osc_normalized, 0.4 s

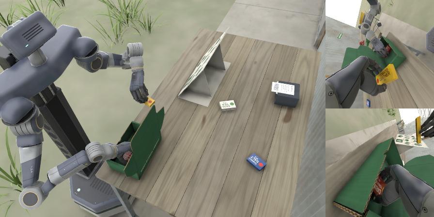R 413 -47 842, 42 1 -91, -1 100 0, 52, tips 15 14 124, 21 81 125, 4 81 125, -13 76 122, -28 78 110. L 369 207 1011, 44 1 -90, -2 100 0, 37, tips 14 -20 124, 21 -71 125, 4 -72 126, -12 -66 122, -27 -68 109. Base. Camera 899 -481 1922, -34 55 -76, 89 44 -9

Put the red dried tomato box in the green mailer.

[0.000, 0.000, 0.000, 0.000, 0.000, 0.000, -0.16, -0.003, -0.098, 0.011, 0.004, 0.068, 0.005, -0.004, 0.037, 0.001, 0.000, 0.028, 0.003, 0.000, 0.017, 0.000, 0.000, 0.000, 0.000, 0.000, 0.000, 0.000, 0.55, 0.007, -0.001, -0.001, 0.000, 0.000, 0.000, 0.000, 0.000, 0.000, 0.000, 0.000, 0.000, 0.000, 0.000, 0.000, 0.000, 0.000, 0.000]
